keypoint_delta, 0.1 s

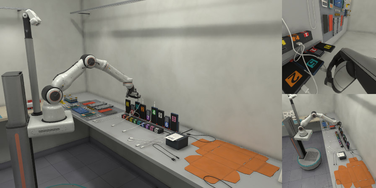R -28 559 2135, 71 56 43, -63 23 74, 0, tips 24 57 155, 27 75 157, 9 64 89, -14 61 79, -31 60 72. Base. Camera 1538, 0 24 97, 100 1 0

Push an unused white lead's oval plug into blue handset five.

R501502502t501508496i502491495m500500500r500500500l501500500 B500500500
